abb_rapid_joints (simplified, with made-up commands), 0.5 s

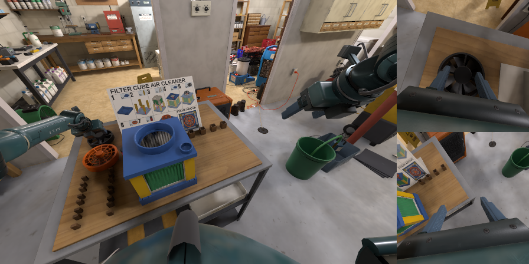R joints 113 80 -89 130 -97 85 51, 421 -316 330, 54 0 -84, -2 -100 -1, 80. L joints 78 40 -102 39 -95 39 27, 687 479 65, 53 18 -83, 33 -94 1, 59. Torso joints 415. Base. Head -4 41. Camera 113 -6 551, 75 -5 -66, -7 -100 0
T_ROB_R: MoveAbsJ [112.9,80.1,-88.9,129.9,-97.1,84.6,51.2], v10, fine, tool0;
T_ROB_R: g_MoveTo 79.7;
T_ROB_L: MoveAbsJ [78.0,40.0,-102.0,39.0,-95.5,38.6,26.7], v10, fine, tool0;
T_ROB_L: g_MoveTo 59.0;
Set_torso [415.0];
Set_base [0.0,0.0,0.0];
Set_head [-3.8,41.3];

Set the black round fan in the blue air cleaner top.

T_ROB_L: MoveAbsJ [76.4,37.4,-100.7,33.9,-93.3,38.3,23.1], v50, fine, tool0;
Set_base [0.1,-0.1,0.0];
